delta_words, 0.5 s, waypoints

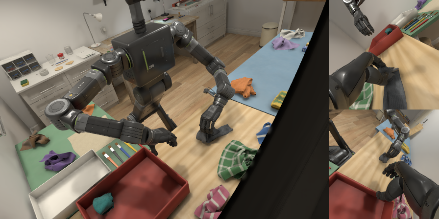R -119 639 513, 1 100 -1, 73 0 68, 60, tips 15 9 124, 21 84 125, 4 84 125, -13 85 122, -28 87 109. L 85 748 689, -24 94 -24, 67 33 66, 1, tips 17 -43 122, 20 -61 126, 4 -57 125, -13 -52 122, -27 -54 109. Base. Camera 1619, -11 64 76, 99 17 0

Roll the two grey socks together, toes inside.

R right 0 open 1t500500500i500501500m500500500r500500500l500500500 L right 22 down 15 away 17 tipnear 12 cw 1 tipleft 13 close 1t501487495i500514495m501504498r500500500l500500500 B500500500
